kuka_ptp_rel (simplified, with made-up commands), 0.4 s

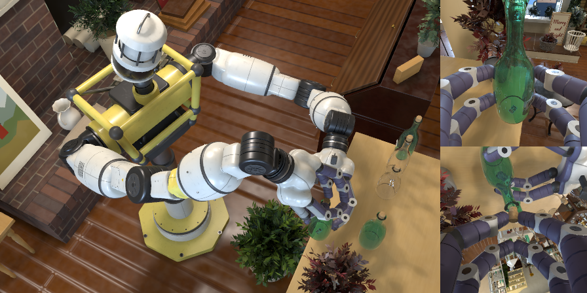R joints 114 -4 -42 30 -114 93 108, 947 24 335, 47 44 -77, -38 88 27, 12, tips 29 -19 234, 29 19 234, -29 10 233, -29 -10 233. L joints 77 26 -43 84 -92 58 -105, 922 31 155, 45 -84 -31, -88 -47 0, 65, tips 29 46 234, 29 -45 234, -29 -46 234, -29 45 234. Torso joints 560. Camera 1184 -542 1474, -45 35 -82, 71 70 -9

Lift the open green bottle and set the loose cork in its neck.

R: PTP_REL {A1 -3.43, A2 2.83, A3 -0.24, A4 9.49, A5 -0.63, A6 -0.27, A7 4.42}
R: GRIP(0.0)
R: SET_index({index_x 0.0, index_y 0.0, index_z 1.0})
L: PTP_REL {A1 -0.04, A2 0.09, A3 0.06, A4 0.09, A5 0.05, A6 0.00, A7 -0.01}
L: GRIP(50.4)
